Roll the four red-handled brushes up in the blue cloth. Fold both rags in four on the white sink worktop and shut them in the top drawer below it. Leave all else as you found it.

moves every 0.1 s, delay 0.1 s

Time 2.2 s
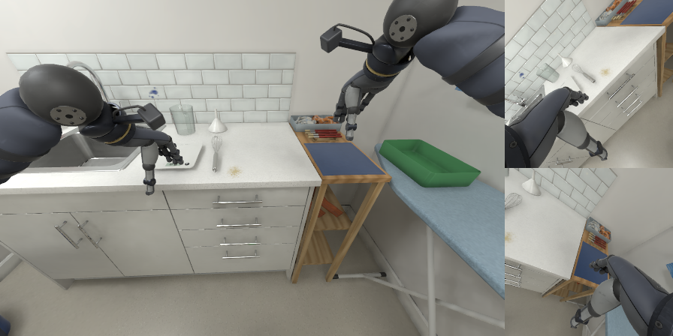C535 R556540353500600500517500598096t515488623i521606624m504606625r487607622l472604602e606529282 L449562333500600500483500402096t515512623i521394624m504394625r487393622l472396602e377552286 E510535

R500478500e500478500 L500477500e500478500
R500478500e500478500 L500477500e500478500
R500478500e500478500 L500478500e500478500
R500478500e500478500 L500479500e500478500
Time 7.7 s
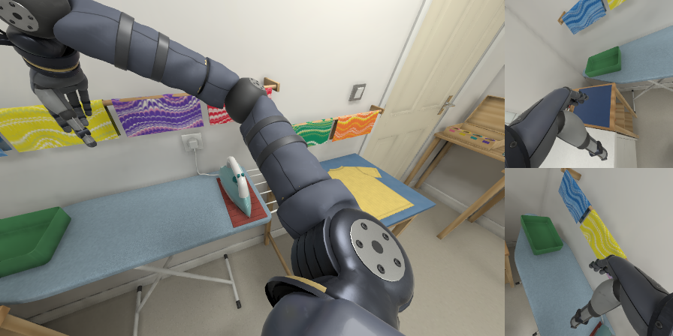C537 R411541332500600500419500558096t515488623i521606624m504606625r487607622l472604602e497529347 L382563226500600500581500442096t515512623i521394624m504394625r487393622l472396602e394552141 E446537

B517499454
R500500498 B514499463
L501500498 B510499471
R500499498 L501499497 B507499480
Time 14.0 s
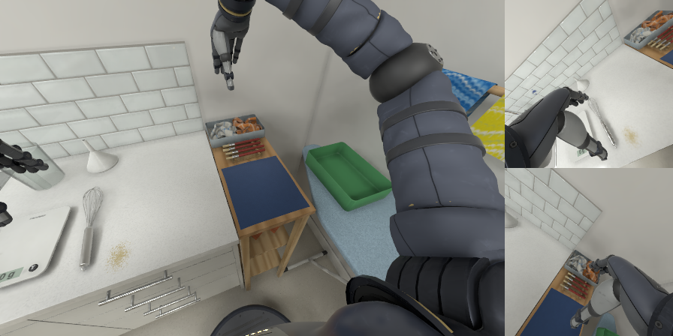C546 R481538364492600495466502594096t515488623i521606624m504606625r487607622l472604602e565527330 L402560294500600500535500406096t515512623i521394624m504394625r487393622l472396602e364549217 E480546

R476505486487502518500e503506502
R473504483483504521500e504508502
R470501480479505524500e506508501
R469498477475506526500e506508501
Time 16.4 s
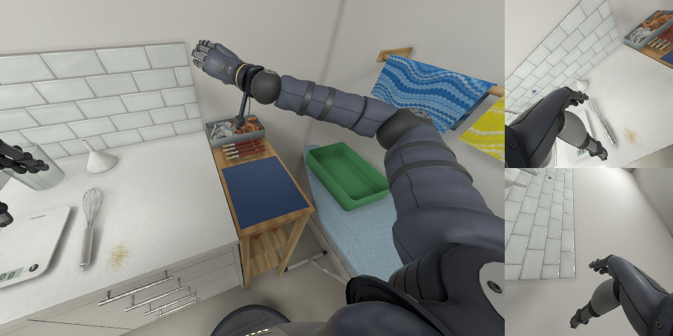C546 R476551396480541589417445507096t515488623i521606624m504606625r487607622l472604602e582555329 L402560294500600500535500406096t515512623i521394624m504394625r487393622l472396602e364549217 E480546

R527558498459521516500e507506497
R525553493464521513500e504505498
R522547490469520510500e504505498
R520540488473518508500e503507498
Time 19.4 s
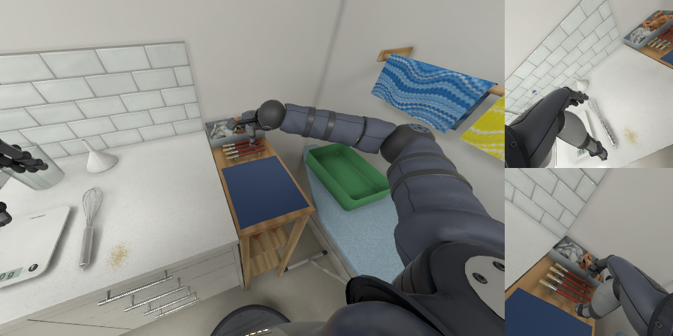C546 R496597386491596525467473591053t515512624i524578625m506582625r490540566l479539559e586562327 L402559294500600500535500406096t515512623i521394624m504394625r487393622l472396602e364549217 E480546

R500508502t500510500i500488500m501488500
R500508501501500500500t500509500i500494500m500489500
R499508501t500509500i500496500m500495500e500500500
R499508501t500504500m500496500
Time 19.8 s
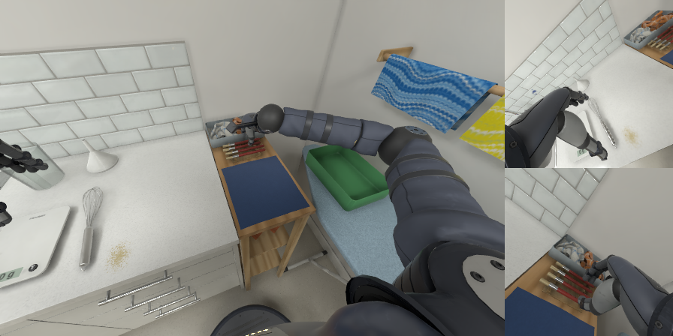C546 R496601387491596526467473590027t515524625i524566626m506567626r490540566l479539559e586564327 L402560294500600500535500406096t515512623i521394624m504394625r487393622l472396602e364549217 E480546

R500508502501500501500m500499500
R499510502t500505499i499496499m500495499r500500499
R500510503t500502500i499500500m500499500
R500510502i500501500
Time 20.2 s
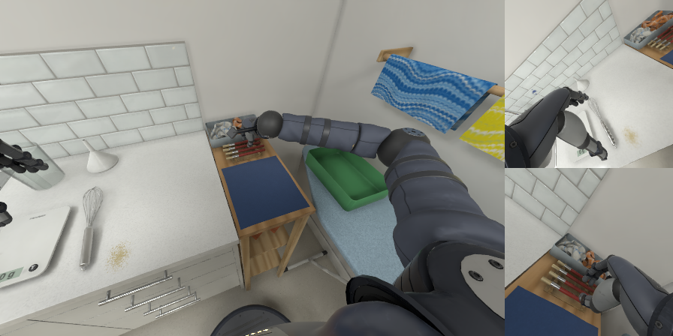C546 R496604388490596527467472590020t515528624i524563625m506564625r490540566l479539559e586565327 L402560294500600500535500406096t515512623i521394624m504394625r487393622l472396602e364549217 E480546

R499509502501500500500
R499509502
R499509501
R499509501
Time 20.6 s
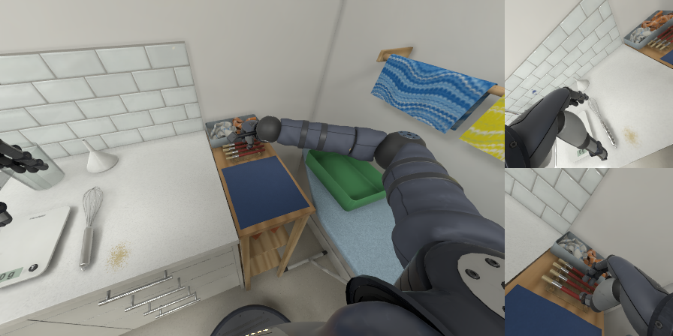C546 R495609389490596527467471590020t515529624i524564625m507564625r490540566l479539559e585567327 L402560294500600500535500406096t515512623i521394624m504394625r487393622l472396602e364549217 E480546

R499508502501500500500
R500507502
R500507502
R500507501
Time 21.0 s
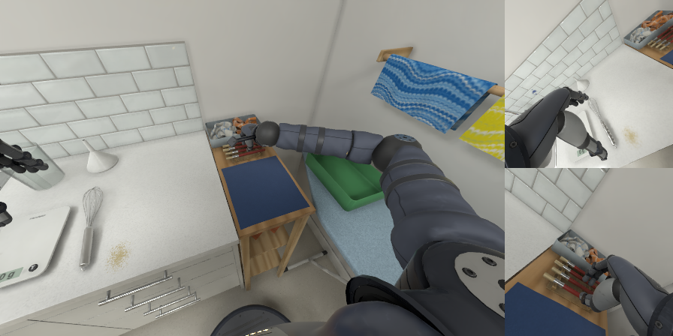C546 R495612390490595528467470590020t515529624i524564625m507564625r490540566l479539559e584569327 L402560294500600500535500406096t515512623i521394624m504394625r487393622l472396602e364549217 E480546

R499507501
R499506501501500500500
R500505501
R500505501
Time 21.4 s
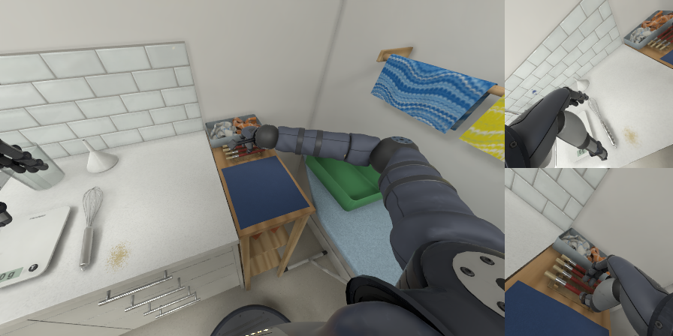C546 R495615390490595529467470590020t515529624i524564625m507564625r490540566l479539559e584570327 L402560294500600500535500406096t515512623i521394624m504394625r487393622l472396602e364549217 E480546

R500504501500500501500
hold
hold
hold
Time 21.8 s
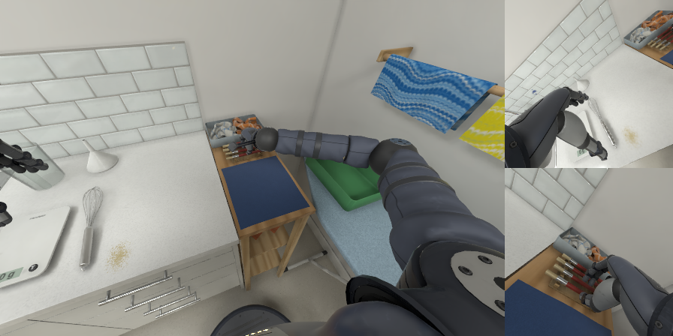C546 R495617391489595529467469589020t515529624i524564625m507564625r490540566l479539559e584571327 L402560294500600500535500406096t515512623i521394624m504394625r487393622l472396602e364549217 E480546

R500501500
R500503501
R500505501
R500505501
R499505501
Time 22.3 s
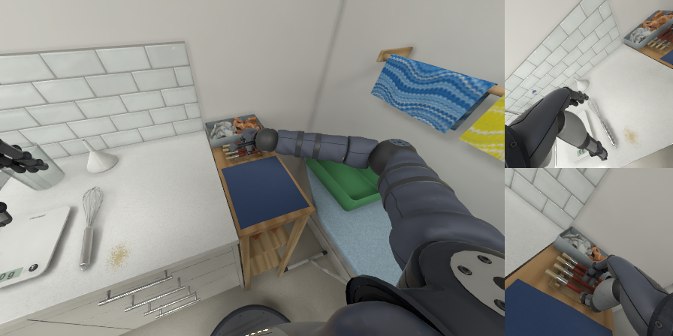C546 R495618391489595529468469589020t515529624i524564625m507564625r490540566l479539559e584572327 L402560294500600500535500406096t515512623i521394624m504394625r487393622l472396602e364549217 E480546

R499505501
R499505501
R499506502
R500506502
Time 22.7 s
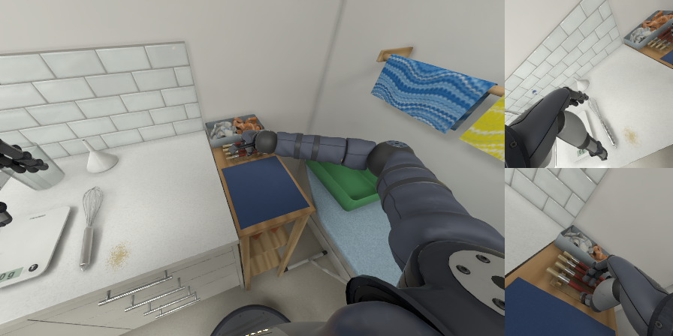C546 R494620392489595529468469589020t515529624i524564625m507564625r490540566l479539559e583573327 L402560294500600500535500406096t515512623i521394624m504394625r487393622l472396602e364549217 E480546

R500506501
R500505501e498499501
R499505501
R499504502
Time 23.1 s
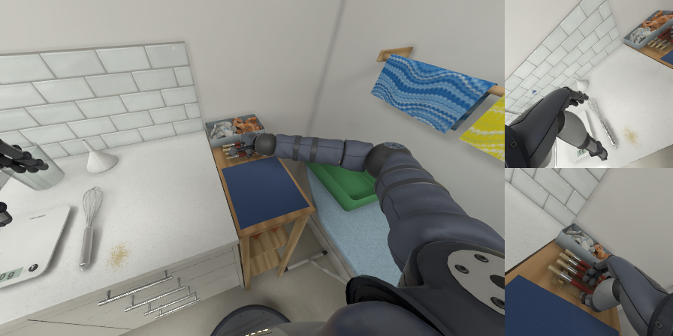C546 R494623393490595529467469589020t515529624i524564625m507564625r490540566l479539559e582574327 L402560294500600500535500406096t515512623i521394624m504394625r487393622l472396602e364549217 E480546

R500506501
R500505502
R500503501
hold
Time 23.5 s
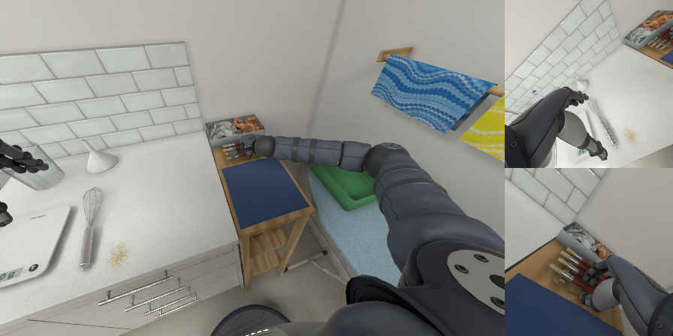C546 R494625393489595529468469589020t515529624i524564625m507564625r490540566l479539559e581575327 L402560294500600500535500406096t515512623i521394624m504394625r487393622l472396602e364549217 E480546

hold
R500500500t500501500i500499500m500499500
Rt500505500i500495500m500495500
Rt500505500
Rt500505500i500495500m500494500
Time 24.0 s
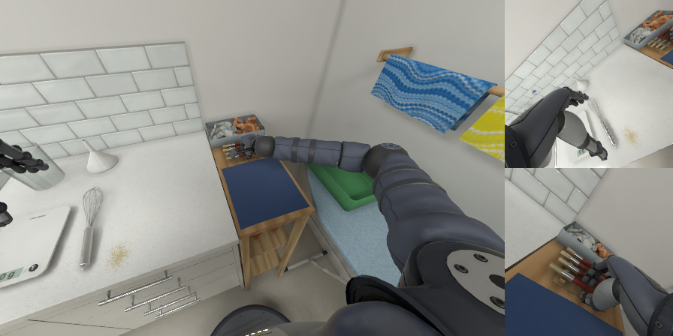C546 R494625393489595529468469589012t515533625i524561625m507560626r490540566l479539559e581575327 L402560294500600500535500406096t515512623i521394624m504394625r487393622l472396602e364549217 E480546

Rt500505500i500495500m500494500
Rt500500499i500495500m500499500
Rt500504498i500499499m500498498
Rt501509497i499498498m499496497r500500498l500500499
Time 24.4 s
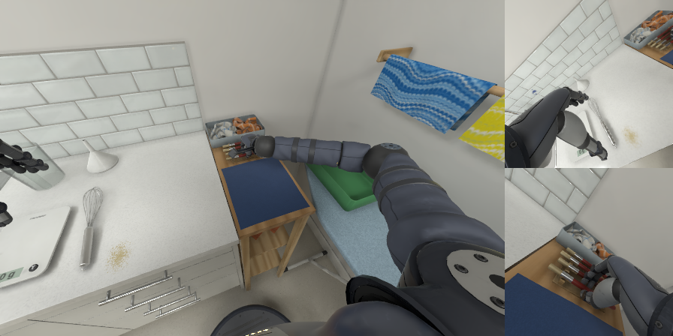C546 R494625393489595529468469589009t515534625i524557626m507558626r490540566l479539559e581575327 L402560294500600500535500406096t515512623i521394624m504394625r487393622l472396602e364549217 E480546

Rt501513496i499496498m499494497r500500497l500500497
Rr500500497
Rt501511497r500500497l501500498
Ri499495498r500500497l501501498
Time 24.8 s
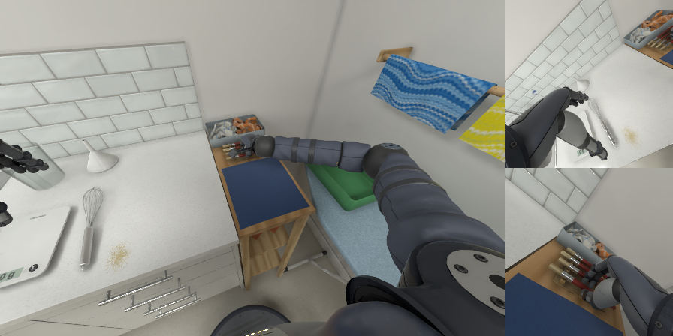C546 R494625393489595529467469589007t515536624i524558625m506558625r490540562l479540556e581575327 L402560294500600500535500406096t515512623i521394624m504394625r487393622l472396602e364549217 E480546

Rr500500497l501501498
Rr500500497l500500498
Rr500501497l500500498
hold
Rr500501498l500501498
hold
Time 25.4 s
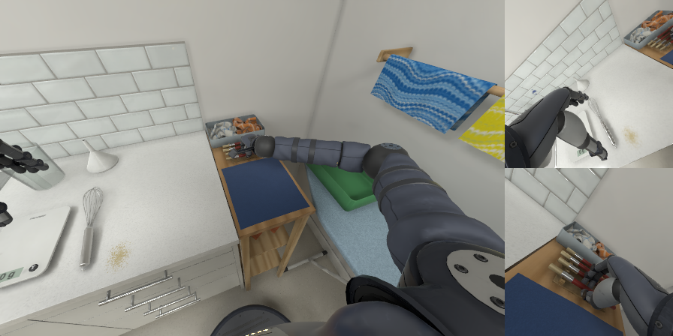C546 R494625393489595529468469589006t515536624i524557625m506557625r490541557l479541552e581575327 L402560294500600500535500406096t515512623i521394624m504394625r487393622l472396602e364549217 E480546

hold
R501494499r499501499l500501499
R501487498
R501483498r500501499
R501484496t500503499m500499500r500501500
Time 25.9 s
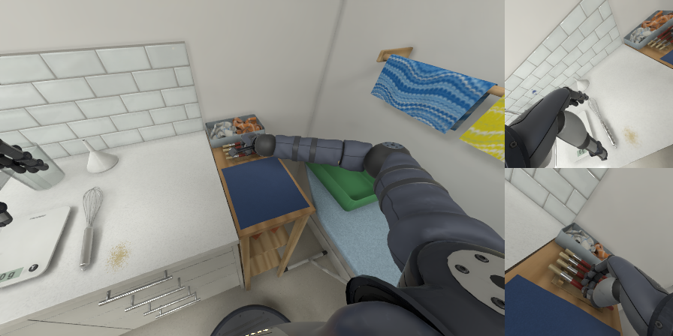C546 R494622393489595529468469589000t516544622i523554624m506553623r490542556l478542551e582573327 L402560294500600500535500406096t515512623i521394624m504394625r487393622l472396602e364549217 E480546

R502487493499501499500t500503499m500499500r500501500
R503492492t499497503i501500502m501499502r500498510l501497509
R502496495499500500500
Rt500500502i500498501m500498501
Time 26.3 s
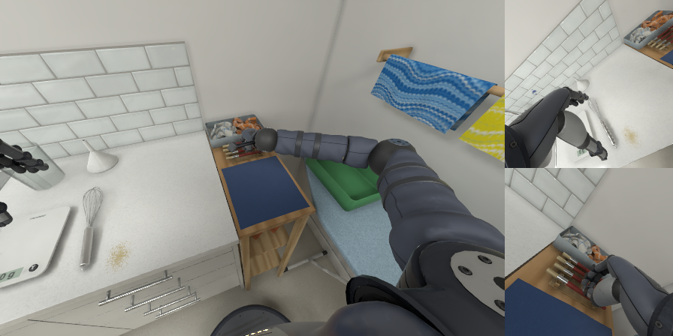C546 R495617390490595528468470590000t515543623i524555624m506553624r490541559l479541553e584572327 L402560294500600500535500406096t515512623i521394624m504394625r487393622l472396602e364549217 E480546

Rt500501500i499499500m500499500
R500500500t500506498i499497499m500497499l500500499
R500501501t500503498i500499499m500499499l500500499
R499503501499500500500t500495500i500505500m500505500
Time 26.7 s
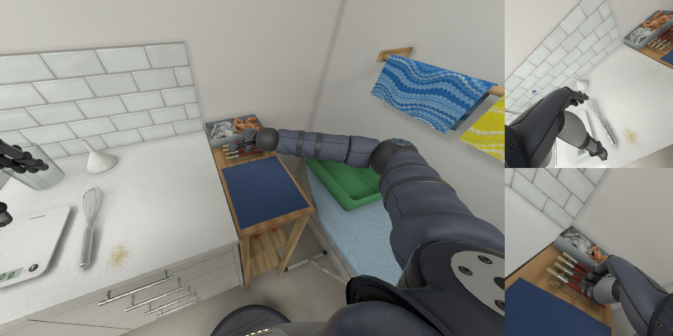C546 R495617390490596528468470590000t515543624i523553625m507552625r490540566l479539559e584571327 L402560294500600500535500406096t515512623i521394624m504394625r487393622l472396602e364549217 E480546

R498506502498500499500t500489500i501509500m500510500l500500501
R498507503498500499500t500488500i500509500m500511500
R498507504498500499500
R498507504
